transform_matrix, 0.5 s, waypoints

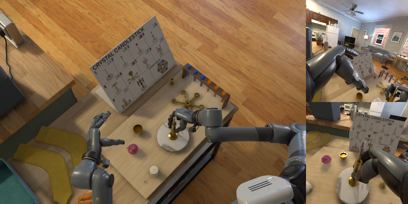R 540 -37 934, -3 46 -89, 99 11 3, 13, tips 18 30 123, 25 58 124, 6 60 124, -14 43 57. L 570 209 1142, 22 -82 -53, -94 -4 -33, 96, tips 17 13 122, 29 -106 124, 6 -107 125, -18 -107 121. Camera 68 270 2229, 43 -20 -88, -48 -88 -4
right matrix: -0.114 0.993 -0.026 0.540 0.880 0.113 0.461 -0.037 0.461 0.029 -0.887 0.934; gripper: 0.013; thumb: 0.018 0.030 0.123; index: 0.025 0.058 0.124; middle: 0.006 0.060 0.124; ring: -0.014 0.043 0.057
left matrix: -0.246 -0.944 0.219 0.570 -0.576 -0.039 -0.816 0.209 0.779 -0.327 -0.534 1.142; gripper: 0.096; thumb: 0.017 0.013 0.122; index: 0.029 -0.106 0.124; middle: 0.006 -0.107 0.125; ring: -0.018 -0.107 0.121

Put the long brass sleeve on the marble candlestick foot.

right matrix: -0.114 0.993 -0.023 0.539 0.879 0.111 0.463 -0.037 0.462 0.033 -0.886 0.910; gripper: 0.017; thumb: 0.018 0.027 0.124; index: 0.025 0.062 0.125; middle: 0.006 0.063 0.125; ring: -0.013 0.042 0.057
left matrix: -0.247 -0.944 0.220 0.570 -0.576 -0.039 -0.816 0.209 0.779 -0.328 -0.534 1.142
